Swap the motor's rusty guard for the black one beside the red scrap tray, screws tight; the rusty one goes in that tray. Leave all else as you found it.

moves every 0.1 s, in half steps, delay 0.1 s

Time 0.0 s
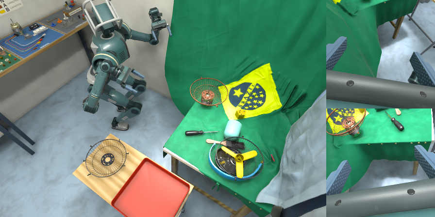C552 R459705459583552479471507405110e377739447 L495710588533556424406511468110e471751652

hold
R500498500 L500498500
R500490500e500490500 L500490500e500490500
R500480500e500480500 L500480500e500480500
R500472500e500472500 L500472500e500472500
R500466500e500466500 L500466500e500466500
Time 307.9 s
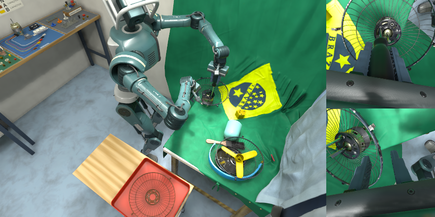C552 R544735455533591527430542442035e508668370 L574717472499600500423500563029e548653542

L497506501501620498500
L500506500500620500500
L500506500500620500500
L500506500500616500500
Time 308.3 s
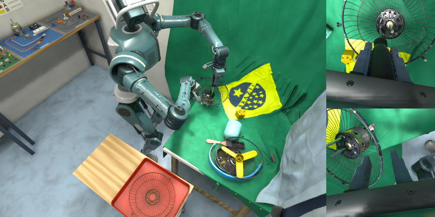C552 R544734455533591527430542442035e508668370 L574717472500600500501500600029e548653542

L499504502500606500500
L499504502500590500500
L499504502500554500500
L500504500500518500500
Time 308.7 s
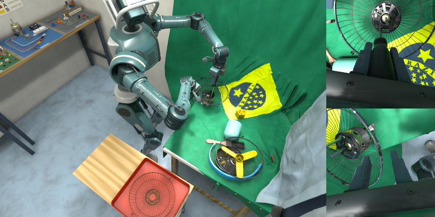C552 R544735455533591527430542442035e508668370 L574717472500600500572500570029e548654542

L500504500500504500500
hold
L500502500500494500500
L500496500500464500500e502488501
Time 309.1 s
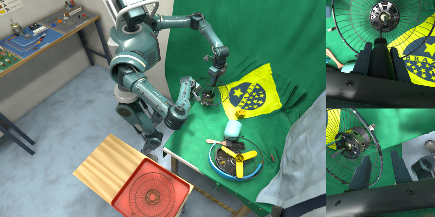C552 R544735455533591527430542442035e508668370 L574717472500600500577500564029e548654542

L500492500500428500500
L500492500500402500500
L497496501501390503500
L500498500501384503500
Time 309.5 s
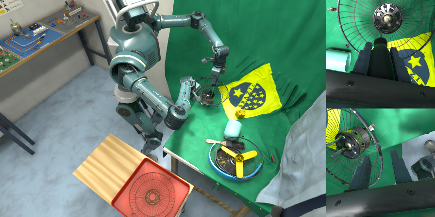C552 R544735455533591527430542442035e508667370 L574716472500600500538500592029e548652542

L501500498500382500500
L500500500500382500500
L499500502500382500500
L500498500502382501500
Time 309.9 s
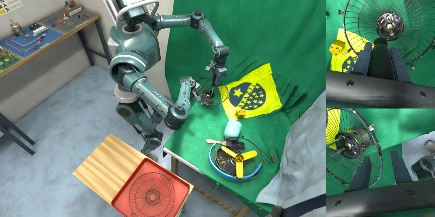C552 R544735455532591527430542442035e508667370 L574716472500600500453500588029e548652542

L500498500502382501500
L500500500500382500500
L500500500500382500500
L500500500499380502500
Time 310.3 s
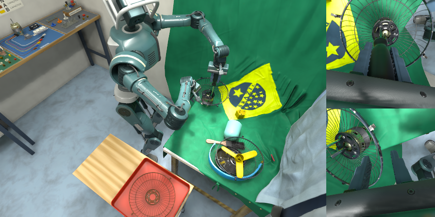C552 R544735455532591527430542442035e508667370 L574716472500600500402500519029e548652542

L500500500500382500500e499494502
L499500502502382501500
L500498500502382501500
L500498500500382500500
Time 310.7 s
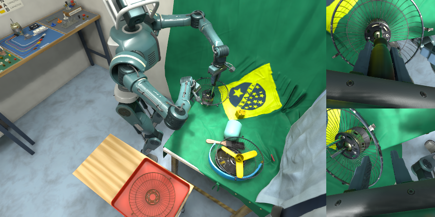C552 R544735455532591527430542442035e508668370 L574716472500600500424500435029e548651542

L500500500500382500500
L500500500499382502500
L500500500499382502500e500492500
Re498504499 L500500500502382501500
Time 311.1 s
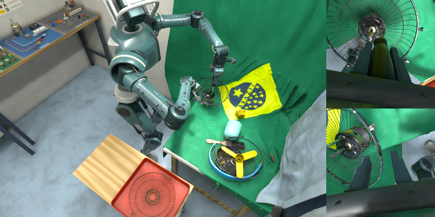C552 R544735455532591527430542442035e508668370 L574716472500600500504500400029e548651542

L498500499502382501500
L498502499502386501500
L500502500500406500500
L500508500500484500500
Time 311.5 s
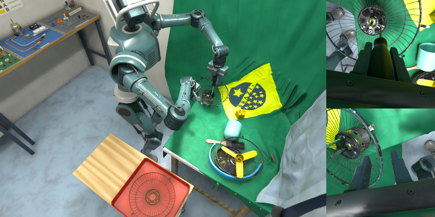C552 R544735455532591527430542442035e508668370 L574716472500600500580500440029e548650542

L500512500500564500500
L500508500500604500500
L499506502500614500500
L499506502500618500500
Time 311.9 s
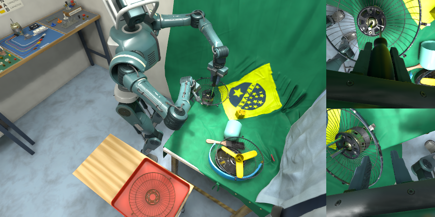C552 R544734455533591527430542442035e508668370 L574717472501600500561500421029e548651541

L499506502500620500500e500500500
L500506500500620500500
L500506500500620500500
L500506500500620500500
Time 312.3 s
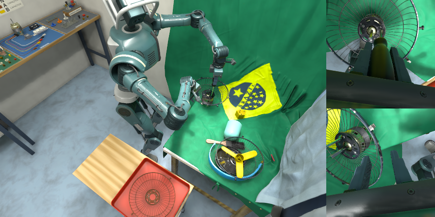C552 R544735455533591527430542442035e508668370 L574717472500600500477500403029e548651542

L499506502500620500500
L499506502500620500500
L499506502500620500500
L500506500500620500500
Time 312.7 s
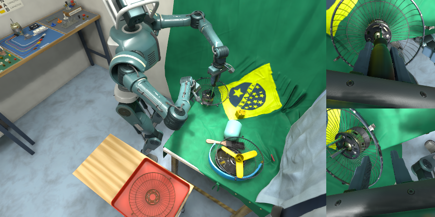C552 R544735455533591527430542442035e508668370 L574717472500600500409500458029e548652542

L500506500500620500500
L500506500500620500500
L499506502500620500500
L499506502500620500500
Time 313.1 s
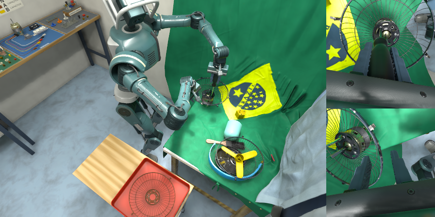C552 R544735455533591527430542442035e508668370 L574717472500600500410500544029e548653542

L500506500500620500500e501498498
L500506500500620500500
L500506500500620500500
L499506502500620500500
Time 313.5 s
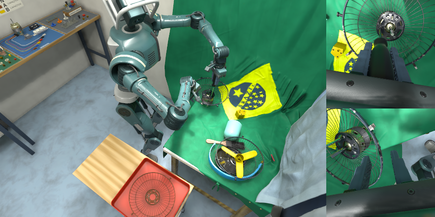C552 R544735455533591527430542442035e508668370 L574717472500600500478500598029e548653541

L499506502498616499500
L499504502498608499500
L498504499501590498500
L498504499501554498500
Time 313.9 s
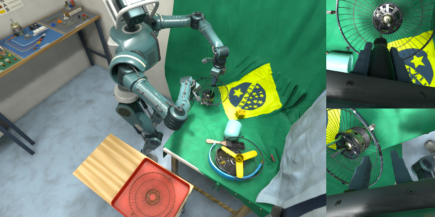C552 R544735455533591527430542442035e508668370 L574717472500600500560500580029e548653542

hold
hold
hold
R503506503 L500494500
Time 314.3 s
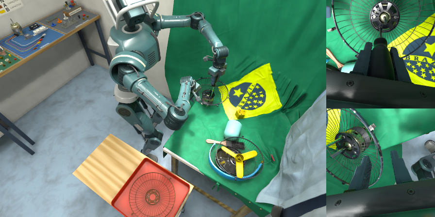C552 R544735455533591527430542442035e508668370 L574717472500600500577500564029e548653542

R504512506 L502486501499498502500
R508522509 L502476501500484500500
R509530511 L501474503500464500500
R510536514 L503482505500434500500
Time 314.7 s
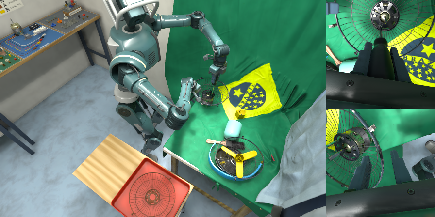C552 R546738457532591527430542442035e509670371 L574714472500600500571500570029e548652542

R512536515 L506494508502410501500e499486502
R511532512 L505498510502402501500
R508522509500500500465 L504498508500400500500
R504512506 L504498508500400500500
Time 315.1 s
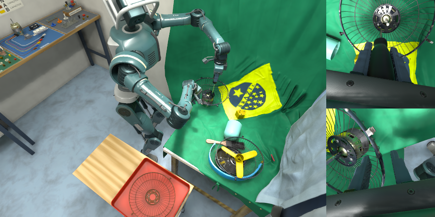C552 R548745459532591527430542442034e511674375 L575712474500600501512499599029e548649543

R501504503 L504498508500398500500
R500502500 L503498509500398500500
L501498509500398500500
L502498507500400500500
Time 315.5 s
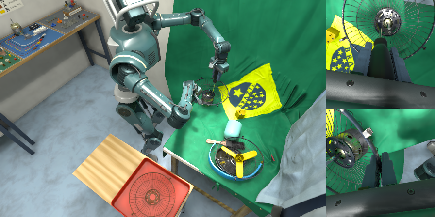C552 R549747459532591526430542443006e511675376 L575712476500600501439500580029e548649544

L502498507500400500500
L501498509500398500500
L501498509500398500500
L499498508500398500500
